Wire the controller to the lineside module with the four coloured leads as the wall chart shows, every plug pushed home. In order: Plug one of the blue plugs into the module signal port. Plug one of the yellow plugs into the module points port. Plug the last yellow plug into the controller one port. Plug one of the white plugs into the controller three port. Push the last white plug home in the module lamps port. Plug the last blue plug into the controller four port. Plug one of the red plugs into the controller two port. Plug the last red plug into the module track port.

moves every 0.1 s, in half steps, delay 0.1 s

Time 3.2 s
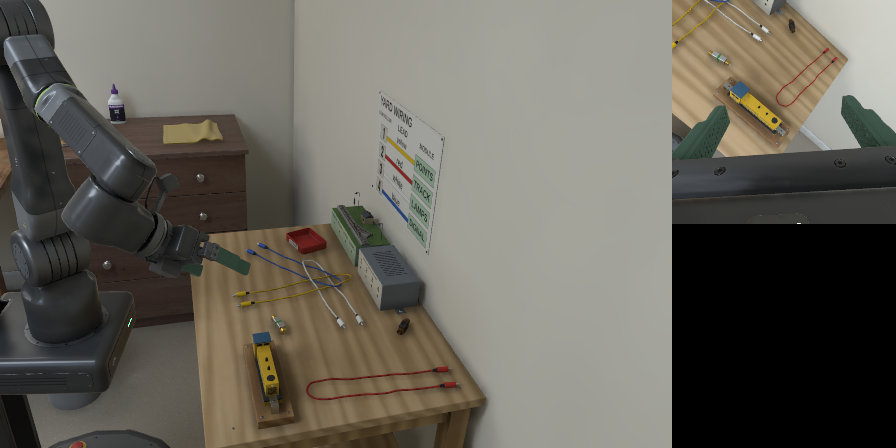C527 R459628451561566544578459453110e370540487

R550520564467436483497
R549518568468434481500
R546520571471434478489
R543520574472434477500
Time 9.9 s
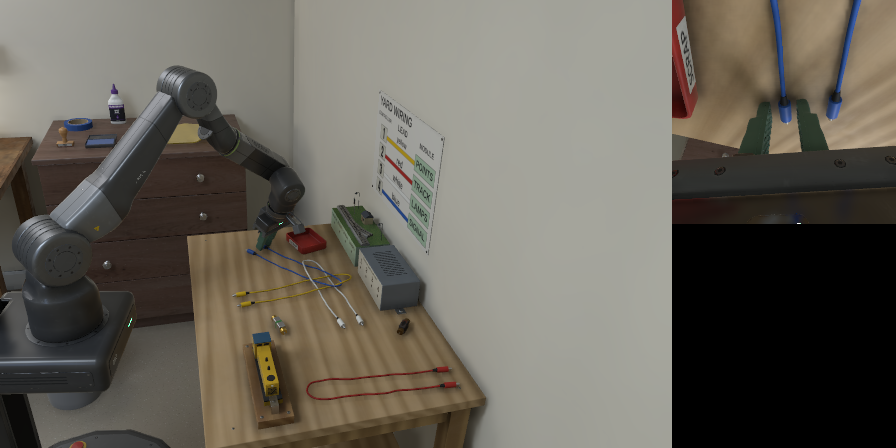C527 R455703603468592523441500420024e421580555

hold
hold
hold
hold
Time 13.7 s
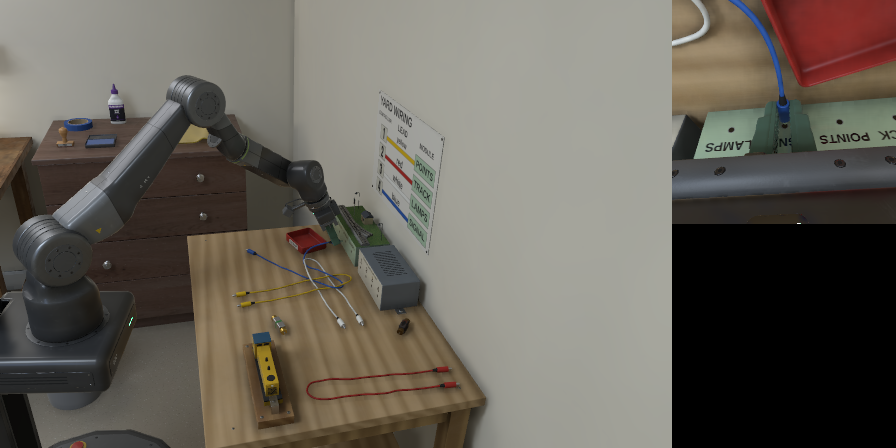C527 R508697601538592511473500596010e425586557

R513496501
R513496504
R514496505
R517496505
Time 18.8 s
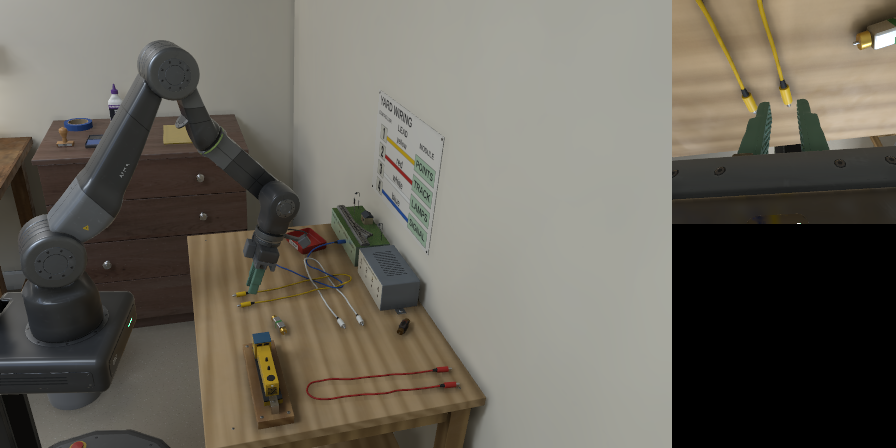C527 R456694532471595488527496404024e420563527

R499498499
hold
R499500499
R496510499
R491522497501500501500
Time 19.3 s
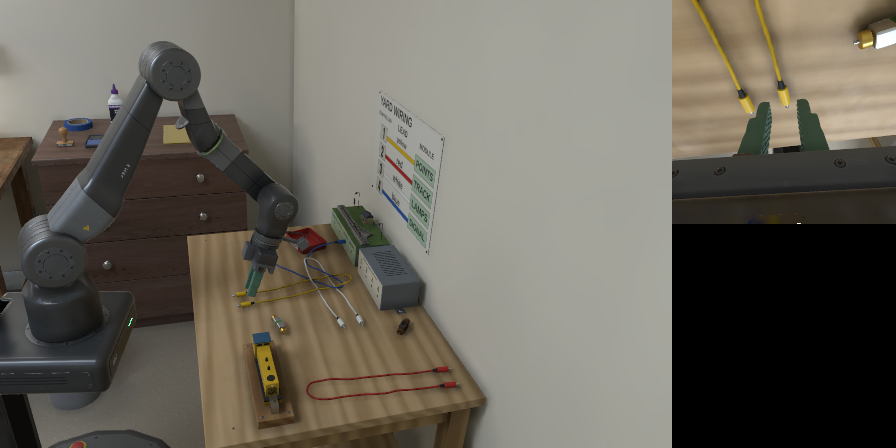C527 R456694531471595487527495404024e420563528

R490532496
R489534495499500501500
R490526496
R493516496
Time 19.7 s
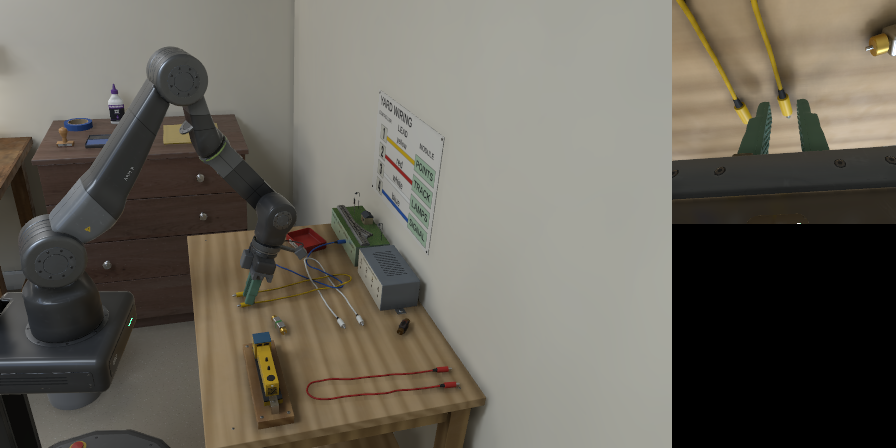C527 R454701531470595487527496404024e424566530

R496508496
R499502499
hold
R499498499500500500476
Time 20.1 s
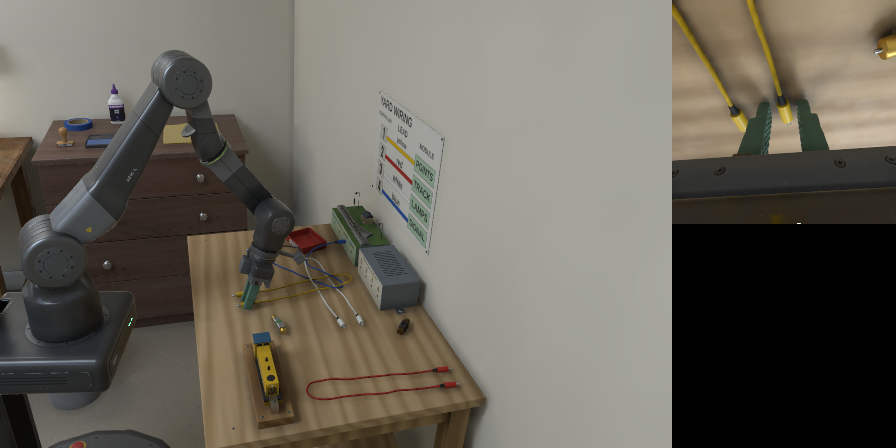C527 R453703530470595487527495404024e425567530

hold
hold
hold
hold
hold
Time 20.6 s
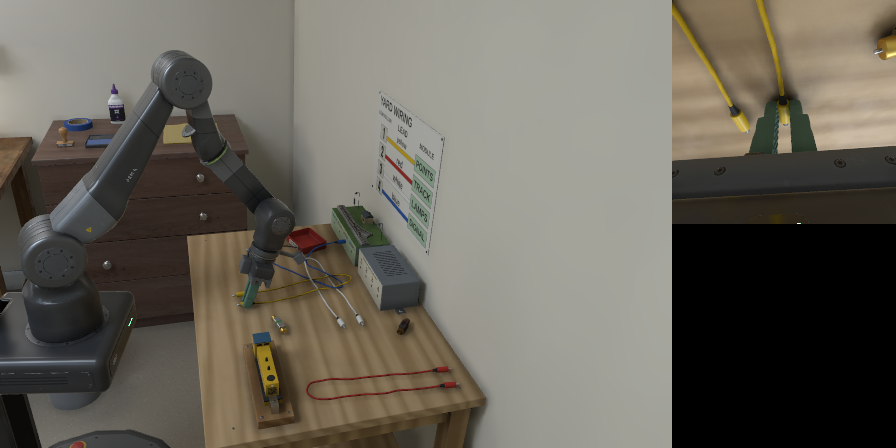C527 R453703530470595487527495404010e425567530

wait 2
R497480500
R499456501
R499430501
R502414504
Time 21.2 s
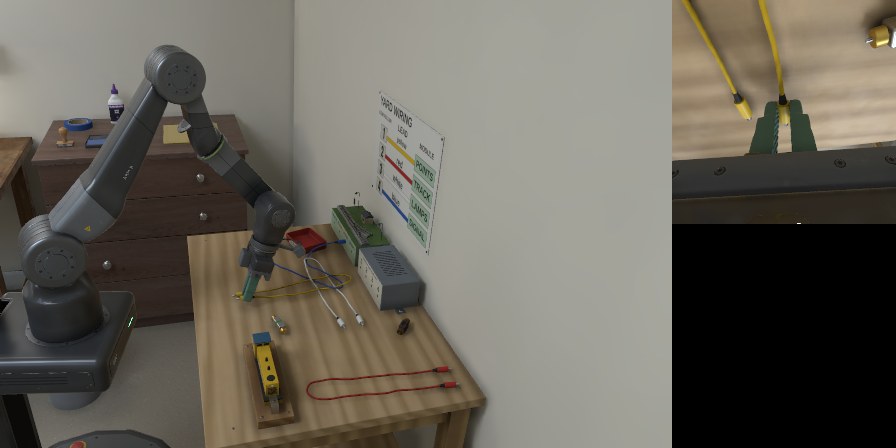C527 R453697531470595487527495404011e422565529

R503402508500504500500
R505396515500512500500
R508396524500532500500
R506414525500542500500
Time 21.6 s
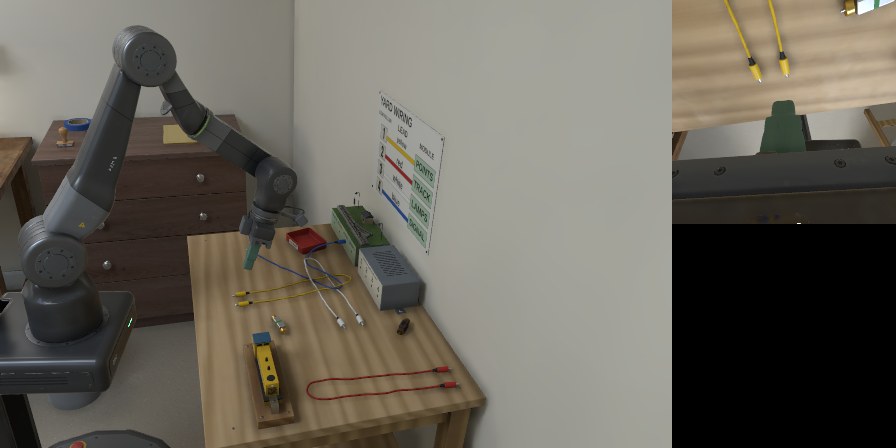C527 R455675534470595489520495402000e410555523

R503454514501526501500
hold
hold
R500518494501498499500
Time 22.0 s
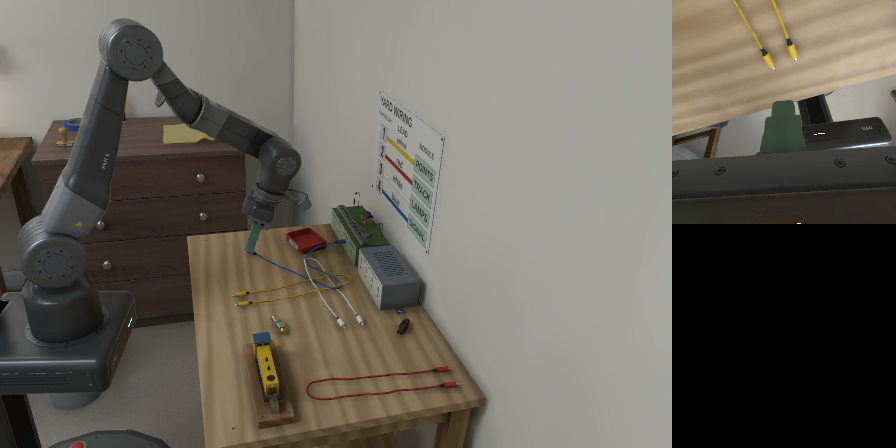C527 R455667536469595495504496400000e405552519

R498538487501494499520
R498564482503488497500
R498582479505484494526
R497586480505484494500
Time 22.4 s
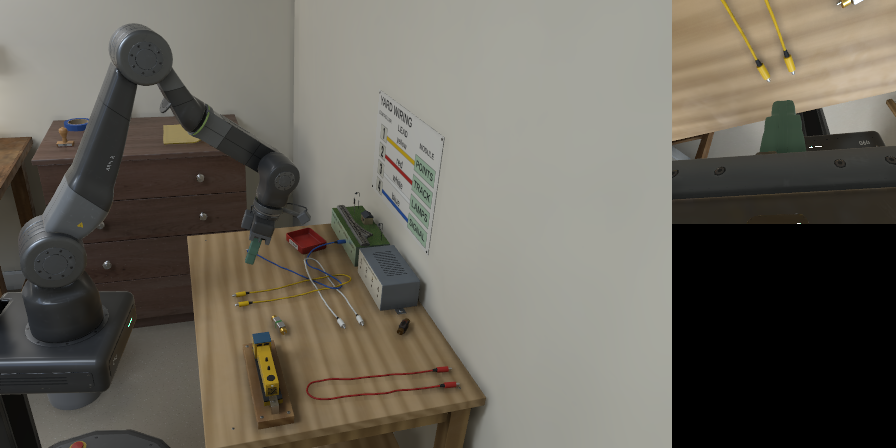C527 R456675534470595494509497400000e409554521

R494580483505484494500
R491562489503488494500
R490540493501494496500
R494518497
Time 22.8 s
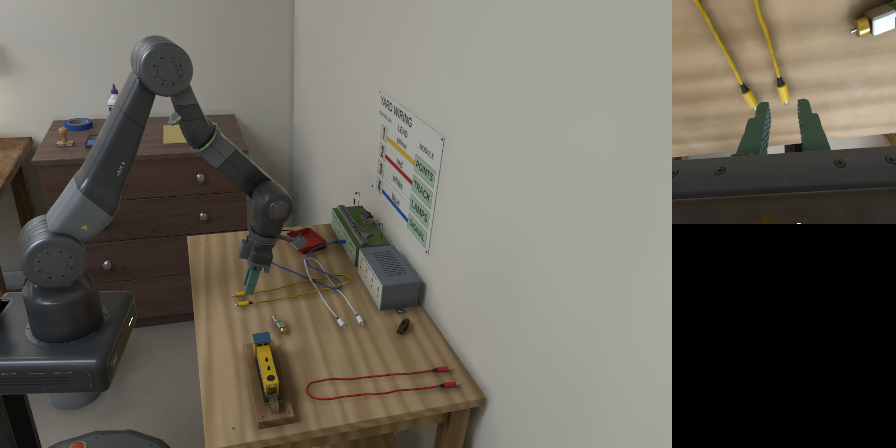C527 R455693531474596494520500402026e417560524

hold
hold
hold
R497506500499498504500
R497514500496498507500
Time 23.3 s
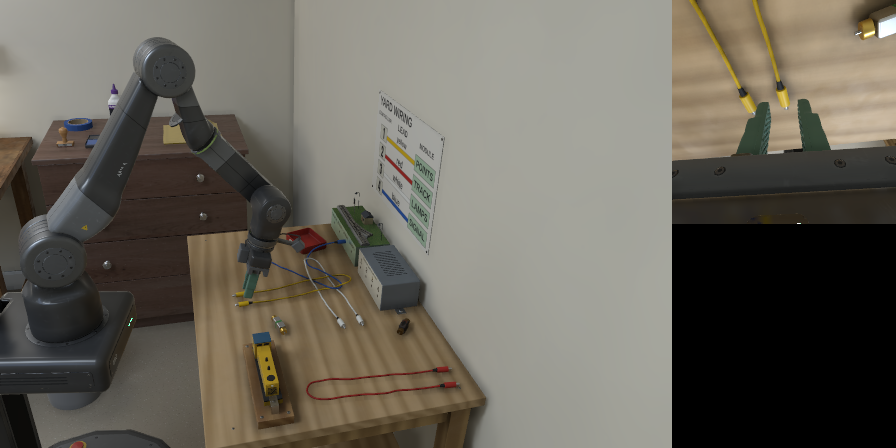C527 R454695531475597494521500402026e418561525

R496520499492500512500
R493524499489500514500
R493524499493500510500
R491522497497500506500
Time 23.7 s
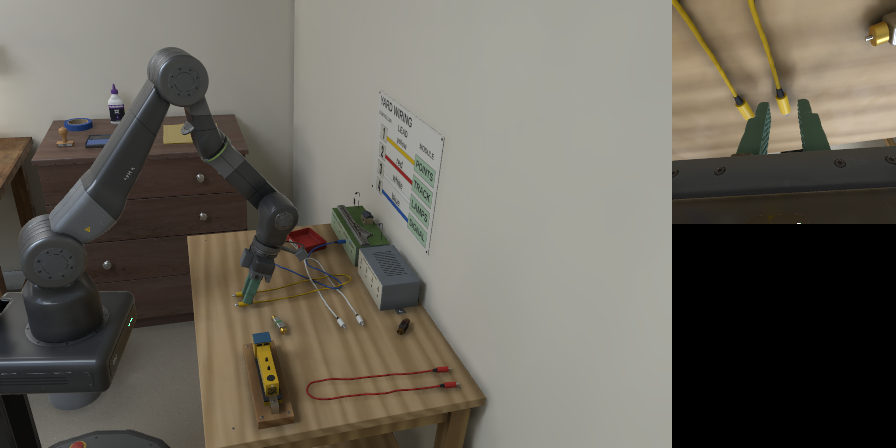C527 R453700531466593488522496402026e424566529

R493516496
R494512497
hold
hold
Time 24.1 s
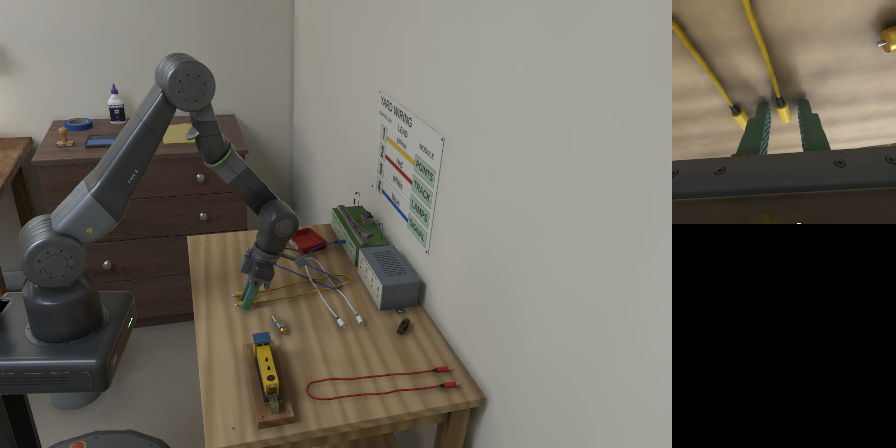C527 R452703530465593488522496402026e427569530

R499500499500500500474
hold
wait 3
R496500499
hold
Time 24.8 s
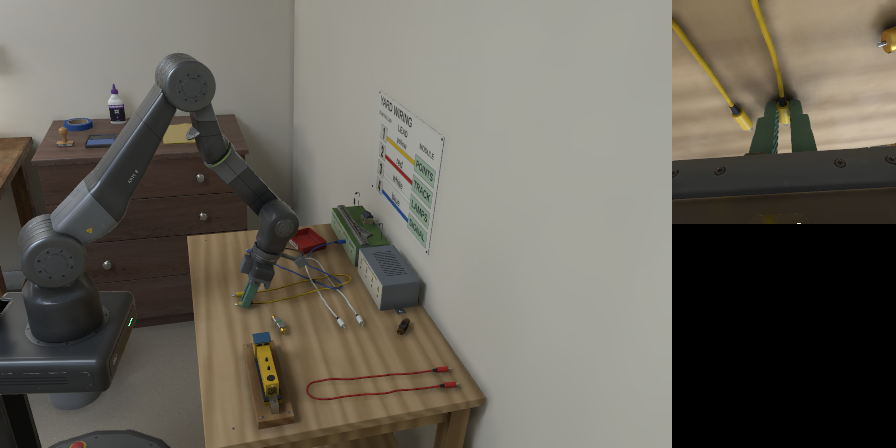C527 R452703531465593488522496402010e427569530

hold
hold
R499480499
R499458499
R500432500
